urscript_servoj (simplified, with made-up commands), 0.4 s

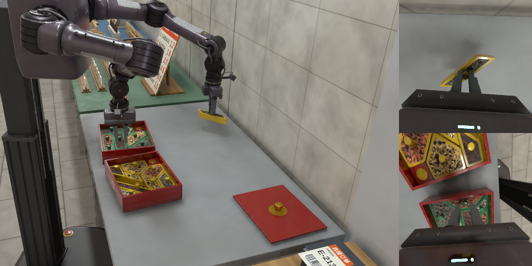R joints 81 9 -117 119 -69 -21 96, 245 -15 92, 0 0 -100, -98 -20 0, 22. L joints 82 30 -106 58 -69 4 -44, 591 256 106, 0 -1 -100, 28 -96 1, 14. Torso joints 829. Base. Camera 511 -1357 795, 2 90 -44, 100 0 4
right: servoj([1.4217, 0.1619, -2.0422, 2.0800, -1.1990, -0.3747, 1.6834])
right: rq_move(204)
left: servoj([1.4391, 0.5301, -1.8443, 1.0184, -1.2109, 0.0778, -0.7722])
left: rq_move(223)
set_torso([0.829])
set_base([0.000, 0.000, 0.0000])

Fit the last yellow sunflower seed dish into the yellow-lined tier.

right: servoj([1.4708, 0.4081, -2.1183, 2.2394, -1.1432, -0.4344, 1.5622])
right: rq_move(172)
left: servoj([1.4229, 0.5628, -1.7487, 1.3614, -1.2944, -0.0737, -0.3667])
left: rq_move(255)
set_base([0.000, 0.000, 0.0002])
